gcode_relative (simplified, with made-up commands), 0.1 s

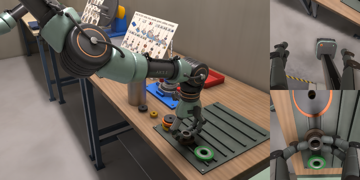R 409 -565 30, 0 0 -100, 94 -34 0, 26, tips 0 -22 129, 12 21 130, -12 20 131. L 458 259 180, 0 0 -100, 0 -100 0, 126, tips 0 75 145, 12 -74 147, -12 -74 147. Base. Camera -168 -852 550, 66 58 -48, 64 -76 -3

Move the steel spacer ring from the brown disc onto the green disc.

T1 G91 G1 X-2.2 Y-7.6 Z5.0 A0.0 B0.0 C0.0 S10.7
T1 M100 (thumb) 0.0 -1.7 0.6
